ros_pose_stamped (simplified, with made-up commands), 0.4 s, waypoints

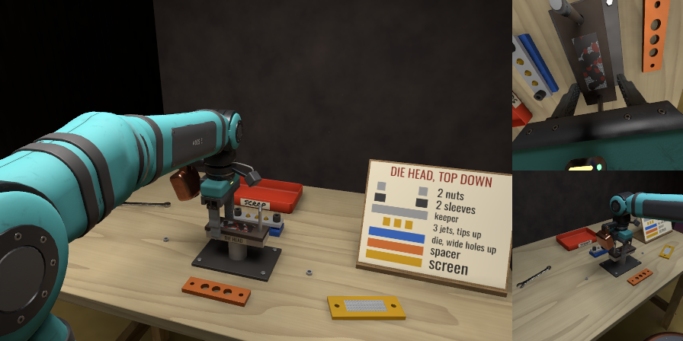R 486 -163 87, 0 0 -100, -90 43 0, 67. Base. Camera -254 -149 519, 92 -11 -38, -12 -99 0
pose: {position: {x: 0.4856, y: -0.1630, z: 0.0873}, orientation: {x: -0.533, y: 0.846, z: 0.000, w: 0.001}}
gripper: {position: 0.0670}
base: {forward: 0.0000, left: 0.0000, turn_left: 0.000}

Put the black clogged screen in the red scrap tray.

pose: {position: {x: 0.4856, y: -0.1631, z: 0.0868}, orientation: {x: -0.533, y: 0.846, z: 0.000, w: 0.002}}
gripper: {position: 0.0270}
base: {forward: 0.0002, left: 0.0001, turn_left: 0.000}
